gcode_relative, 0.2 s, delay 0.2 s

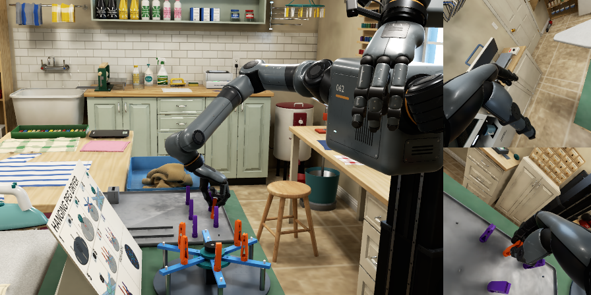R 352 -389 59, -1 -1 -100, -98 19 1, 5, tips 17 39 122, 25 61 124, 6 60 124, -13 40 64. L 362 397 481, -1 0 -100, -73 -69 0, 96, tips 17 13 122, 29 -106 123, 6 -107 125, -18 -107 121. Base. Camera 808 1005 605, -31 -92 -24, -95 32 2

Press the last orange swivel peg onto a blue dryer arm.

T1 G91 G1 X17.9 Y11.0 Z23.0 A0.0 B0.0 C0.5 S0.0
T1 M100 (ring) -0.1 0.0 -2.7
